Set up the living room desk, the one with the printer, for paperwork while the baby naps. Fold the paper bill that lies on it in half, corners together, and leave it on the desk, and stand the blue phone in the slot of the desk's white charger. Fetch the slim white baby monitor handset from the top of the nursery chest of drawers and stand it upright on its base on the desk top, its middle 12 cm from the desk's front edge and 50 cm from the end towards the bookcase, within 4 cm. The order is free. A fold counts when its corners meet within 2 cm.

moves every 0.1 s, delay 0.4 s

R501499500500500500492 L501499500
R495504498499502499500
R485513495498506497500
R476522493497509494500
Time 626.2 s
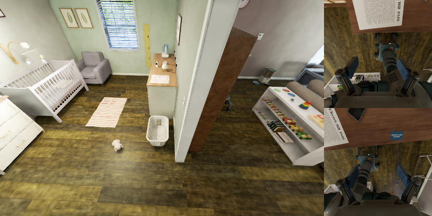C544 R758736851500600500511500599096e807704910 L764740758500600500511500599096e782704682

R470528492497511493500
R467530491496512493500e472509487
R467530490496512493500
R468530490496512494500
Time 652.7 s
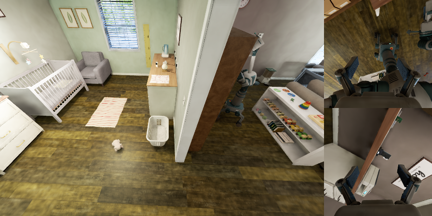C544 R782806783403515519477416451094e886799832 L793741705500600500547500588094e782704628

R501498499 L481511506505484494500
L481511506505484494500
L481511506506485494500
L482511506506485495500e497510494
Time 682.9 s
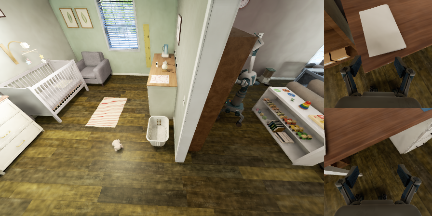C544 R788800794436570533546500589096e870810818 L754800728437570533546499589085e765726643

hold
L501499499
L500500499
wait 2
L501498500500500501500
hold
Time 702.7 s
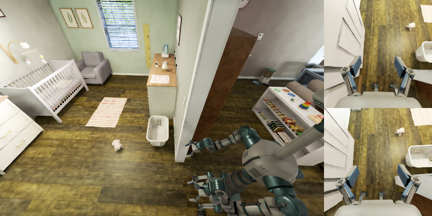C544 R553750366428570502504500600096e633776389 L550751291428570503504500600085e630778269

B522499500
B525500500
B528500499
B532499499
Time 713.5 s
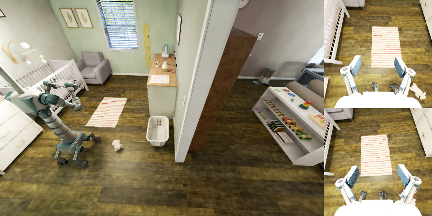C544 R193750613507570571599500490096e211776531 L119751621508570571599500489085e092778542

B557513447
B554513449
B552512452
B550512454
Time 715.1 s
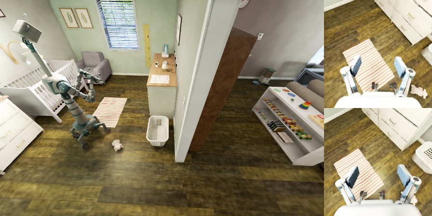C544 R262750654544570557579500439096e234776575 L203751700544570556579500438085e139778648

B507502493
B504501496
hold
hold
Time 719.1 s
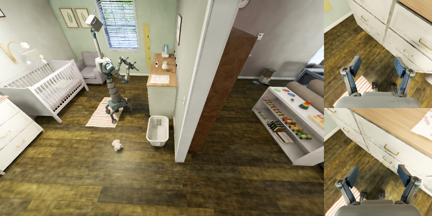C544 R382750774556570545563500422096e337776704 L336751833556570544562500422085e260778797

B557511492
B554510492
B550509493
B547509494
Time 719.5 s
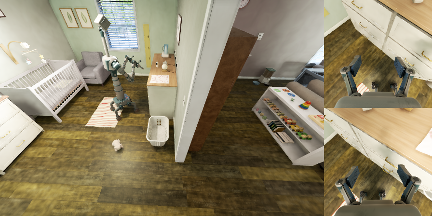C544 R403750792557570543560500420096e356776724 L358751852557570543560500420085e282778818

B543508494
B539507494
B535506495
B530506496
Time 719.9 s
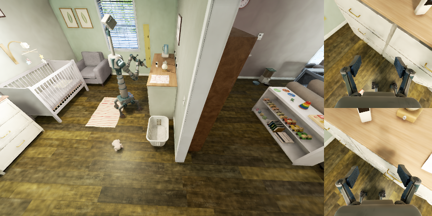C544 R421750807558570542558500419096e372776740 L377751868558570541558500419085e300778836

B526505496
B522504497
B517503498
B512502498
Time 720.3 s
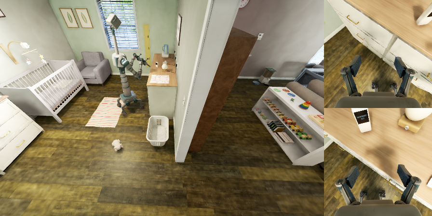C544 R434750818559570541557500418096e384776751 L392751879559570540557500418085e314778849

B507501499
B503501500
hold
hold
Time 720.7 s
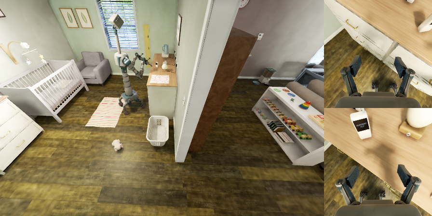C544 R441750823559570540556500417096e390776757 L399751885559570540556500417085e322778856

hold
hold
R507501510500498500500
R515503521500496500500
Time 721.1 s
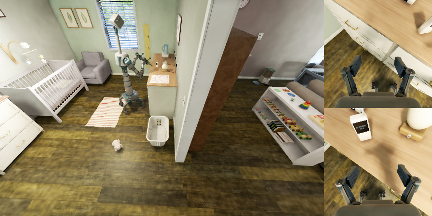C544 R443750824559570540556500417096e392776759 L401751886560570540556500417085e323778857

R521505529500494500500
R523506533501493500500
R524506534501492499500
R524506534501492499500
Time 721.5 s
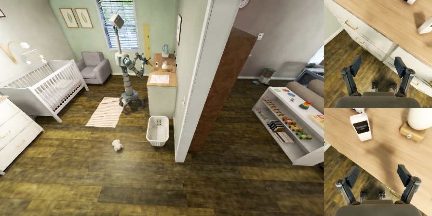C544 R444751826559570541557500418096e392776759 L401751886560570540556500417085e323778857

R522506532501493500500
R520505529501494500500
R514503521501495499500
R508500512
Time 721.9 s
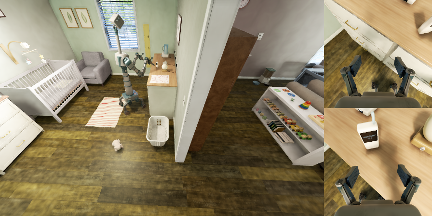C544 R452754838555570545564500423096e396771765 L401751886560570540556500417085e323778857

hold
R500498501
R499499500500500500500
hold
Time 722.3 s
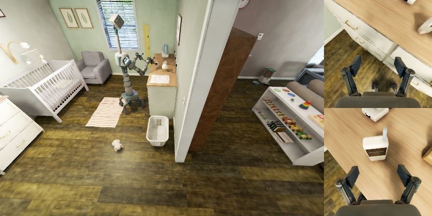C544 R463757852550570551571500430096e400766770 L401751887560570540556500417085e323778857

R500498500500500500492
R503499503
R507500507
R511500511500499500500
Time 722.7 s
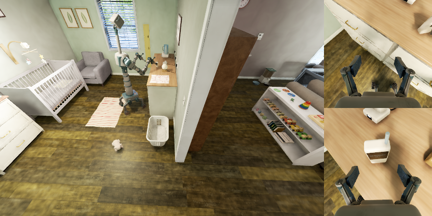C544 R463757854550570552572500430096e401765771 L401751886560570540556500417085e323778857

R513500513
R513500513
R513500513
R511499512
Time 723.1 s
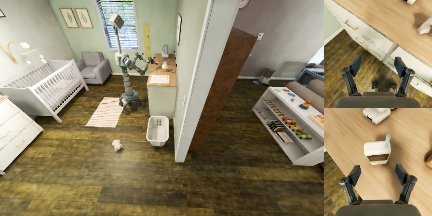C544 R464758855550570551572500430088e401764772 L401751886560570540556500417085e323778857

R509499509
R505499504
hold
hold
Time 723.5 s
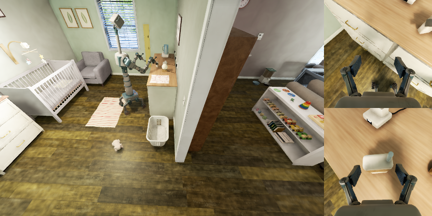C544 R471759862549570552572500431088e404759776 L401751886560570540556500417085e323778857

hold
hold
R499498499500500500460
R499498499500500500460
R499498500500500500460
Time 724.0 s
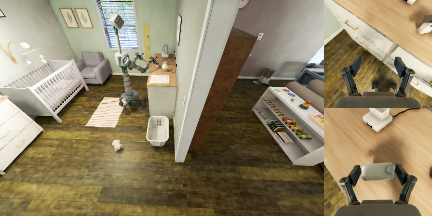C544 R474759865550570552572500431088e405757778 L401751886560570540556500417085e323778857

R499498500500500500471
hold
hold
hold
hold
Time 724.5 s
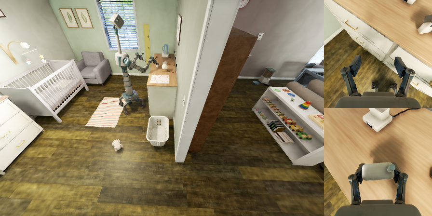C544 R474759865549570552572500431061e405757778 L401751886560570540556500417085e323778857

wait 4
R499490499
R499483498
R497479497
R494480494
R487485486500501500500
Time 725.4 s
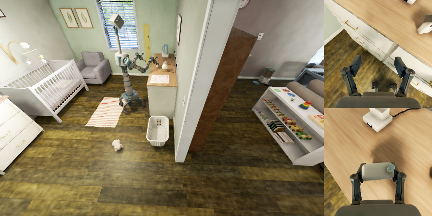C544 R474759865549570552572500431061e405756778 L401751887560570540556500417085e323778857

R480490477500502500500
R475495472500503500500
R473497470500503500500
R473498470499503500500
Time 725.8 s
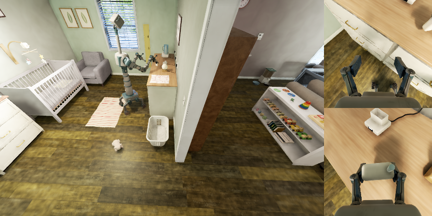C544 R472751863550570552572500431061e406755779 L401751887560570540556500417085e323778857

R473498470499503500500
R473498470500503500500
R472498470500503501500
R472498470499503501500
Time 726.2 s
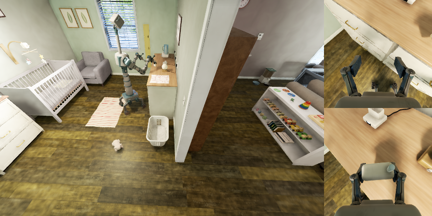C544 R462749851552569550569500428061e403763773 L401751886560570540556500417085e323778857

R473498471499503500500
R476498474
R481499478500502501500
R489499487
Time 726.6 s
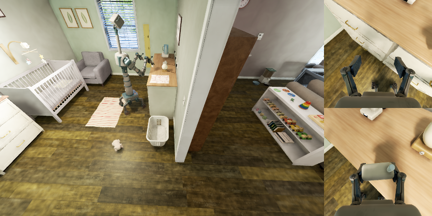C544 R452749840554569548567500426061e398770766 L401751886560570540556500417085e323778857

hold
hold
R499499500
hold
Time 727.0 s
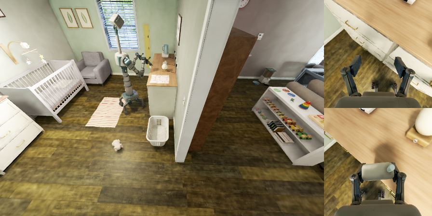C544 R442748828555569546564500423061e393775760 L401751886560570540556500417085e323778857

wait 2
B497499499
B494497498
B490495498
B487493497
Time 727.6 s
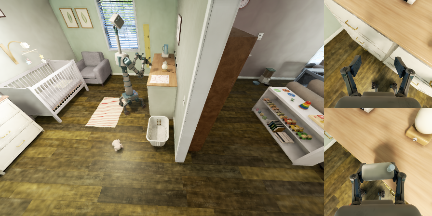C544 R441749827555570546564500423061e393775760 L401751886560570540556500417085e323778857

B483492496
B480491495
B477489494
B474488494
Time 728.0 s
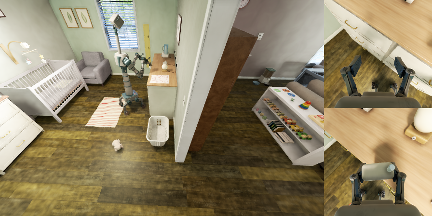C544 R440749825555570546564500423061e392775757 L400751884560570539555500417085e322778855

B471486493
B468485492
B465484491
B462482491
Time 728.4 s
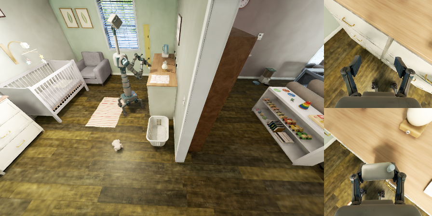C544 R436749815556570545562500422061e386775748 L397751875560570539554500416085e318778846

B459481490
B456480489
B453479488
B451477488
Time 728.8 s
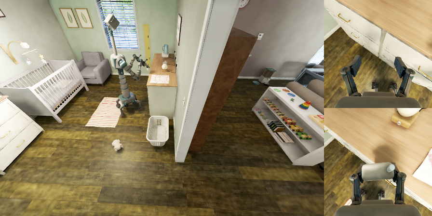C544 R429749799557570543561500420061e378775733 L391751860561570537552500415085e312778833

B449476488
B447475487
B445475486
B443474486
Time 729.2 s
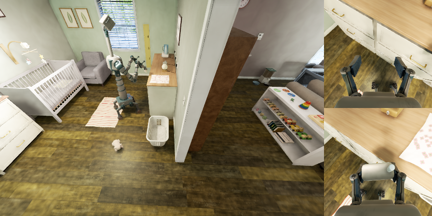C544 R418749777558570542558500418061e365775713 L383751839562570535549500413085e303778816

B441473486
B439472485
B437471485
B436470484
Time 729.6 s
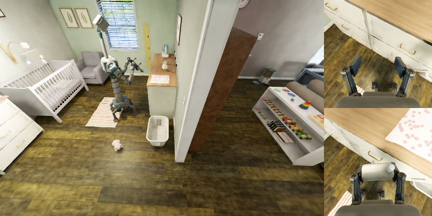C544 R405749751560570539555500416061e349775689 L372751815564570533546500411085e291778794

B435470484
B434470484
B433470484
B432469483
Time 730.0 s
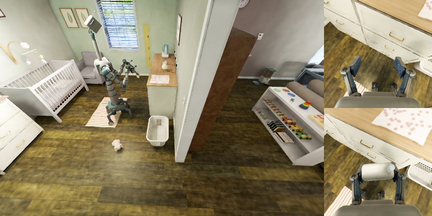C544 R388749723561570537551500414061e330775663 L358751787565570530542500409085e276778771

B431469483
B431468483
B431468483
B431468483
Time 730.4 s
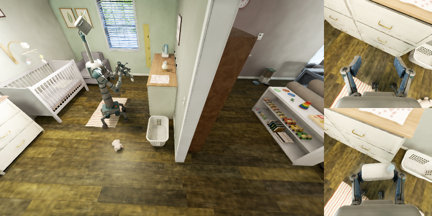C544 R368749692563570534547501412061e307775636 L341751758566570527537500407085e259778745

B431469483
B431469483
B431469483
B432469483
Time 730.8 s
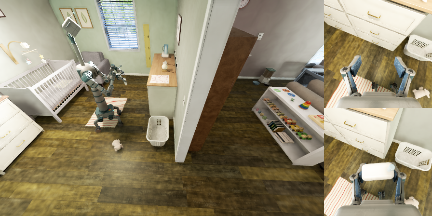C544 R346749661565570530542500409061e282775608 L322751729568570523533500405085e239778720

B433469484
B434469484
B435470484
B436471484
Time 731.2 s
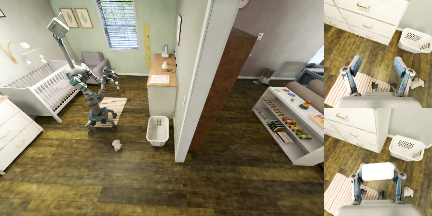C544 R325749635566570527538501407061e255775582 L305751703569570520528500404085e219778696

B437471485
B439472485
B440473485
B442474486
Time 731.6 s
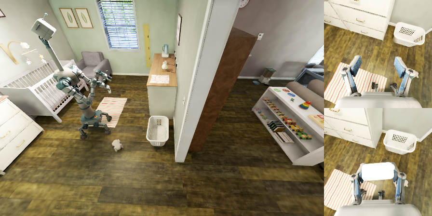C544 R298749604568570524532501405061e229775558 L281751673570570516523500403085e198778674

B444474486
B447475487
B449476487
B451477488
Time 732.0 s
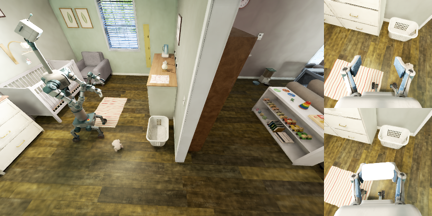C544 R274749580569570520528501404061e203775537 L260751650570570513518500402085e177778654

B453478489
B456480489
B459481490
B461482490
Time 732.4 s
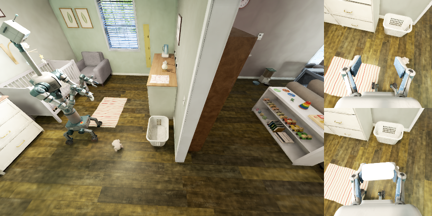C544 R252749559569570518524501403061e179775519 L242751630571570510514500401085e158778637

B464484491
B467485492
B470486493
B473487493
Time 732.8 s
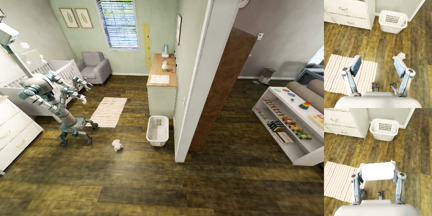C544 R233748543570570515521501402061e159775505 L225751614571570508511500401085e142778624

B477489494
B480490495
B483492496
B486494497
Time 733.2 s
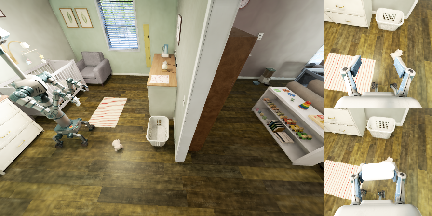C544 R219749531570570514518501402061e144775496 L212751603571570506508500400085e130778615

B490495498
B493497498
B496498499
B500499499
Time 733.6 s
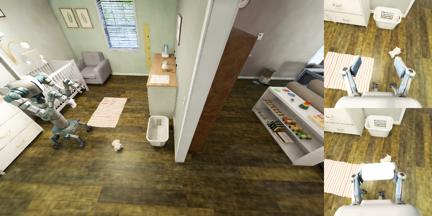C544 R210749524571570512517501401061e134775490 L205751595572570505507500400085e122778609

B503496500
B505492499
B508488499
B511484498
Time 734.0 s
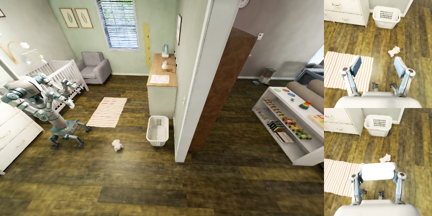C544 R206749522571570512516501401061e130775488 L202751593572570504506500400085e119778607

B513480498
R499499496500500500500 B516476498
B519472497
B521469497
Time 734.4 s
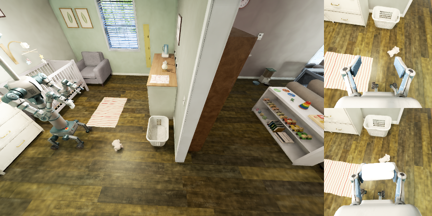C544 R208748521571570511516500401061e133775485 L203751592572570504506499400085e122778604

R500499499 B523466496
B525462496
B527458496
B529456495
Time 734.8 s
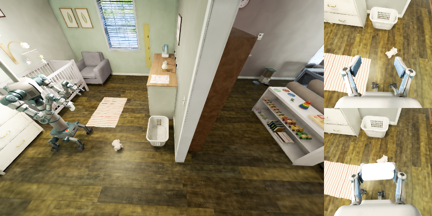C544 R215748508571570511515500401061e139775474 L212751580572570503505500400085e130778594

B531453495
B533450495
B534448495
B536446494
